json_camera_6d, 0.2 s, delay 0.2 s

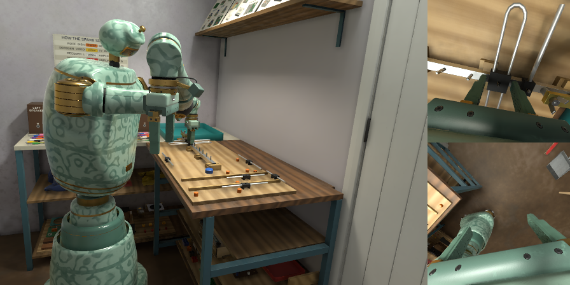R -124 0 710, -6 97 23, -13 22 -97, 110. L -131 -11 1654, -6 97 23, -37 -23 90, 49. Base. Camera 440, 6 -97 -23
{"right": {"position": [-0.124, 0.000, 0.710], "rotation": [0.990, 0.085, -0.112, -0.128, 0.217, -0.968], "gripper": 0.110}, "left": {"position": [-0.131, -0.011, 1.654], "rotation": [-0.925, 0.031, -0.378, -0.375, -0.234, 0.897], "gripper": 0.049}, "base": [0.000, 0.000, 0.000]}

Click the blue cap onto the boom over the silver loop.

{"right": {"position": [-0.124, 0.001, 0.710], "rotation": [0.990, 0.085, -0.112, -0.128, 0.218, -0.968], "gripper": 0.110}, "left": {"position": [-0.117, -0.036, 1.599], "rotation": [-0.893, 0.052, -0.448, -0.447, -0.230, 0.864], "gripper": 0.057}, "base": [0.000, 0.000, 0.000]}
